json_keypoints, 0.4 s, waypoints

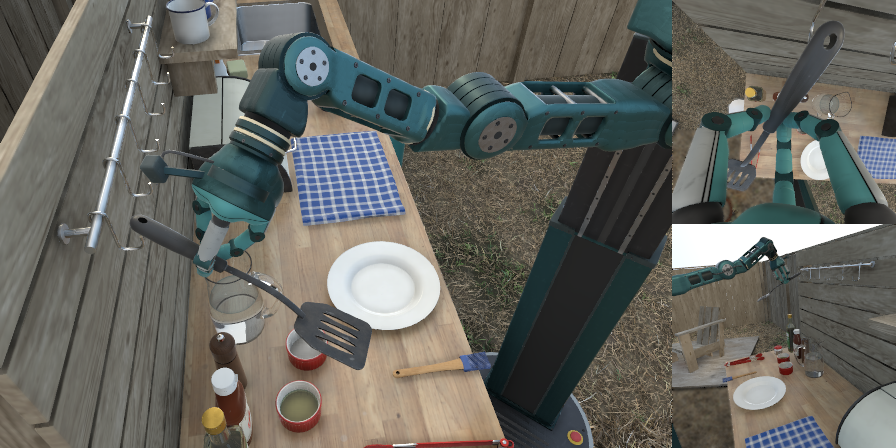R 679 -373 530, 26 -31 -92, -91 -40 -12, 9, tips 0 -27 152, 6 4 152, -5 3 152. Camera 932 1 996, -57 -43 -70, -59 80 -1
{"arm": {"points": [648.1, -335.8, 640.1, 692.6, -366.6, 531.9, 665.9, -378.5, 528.4], "thumb": [0.0, -26.6, 152.1], "index": [6.1, 3.5, 151.7], "middle": [-4.7, 2.7, 151.5]}}

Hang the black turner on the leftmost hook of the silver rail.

{"arm": {"points": [653.4, -332.1, 628.2, 702.9, -361.5, 521.1, 667.0, -377.5, 516.2], "thumb": [1.0, 1.4, 137.2], "index": [-23.3, -13.6, 125.7], "middle": [19.3, -18.3, 128.5]}}
